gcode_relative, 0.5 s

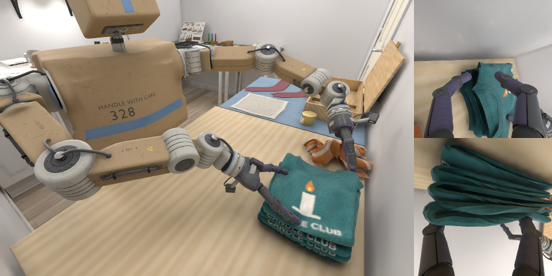R 589 131 80, 70 54 -47, -61 79 0, 126, tips 0 -75 146, 0 74 147. L 667 327 105, 59 -64 -50, -7 -65 75, 43, tips 0 30 146, 0 -30 147. Base. Camera 688 -228 468, -61 55 -57, 68 74 -1

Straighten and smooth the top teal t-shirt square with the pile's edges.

T2 G91 G1 X10.3 Y-2.6 Z3.9 A1.4 B-2.5 C-0.1 S43.6
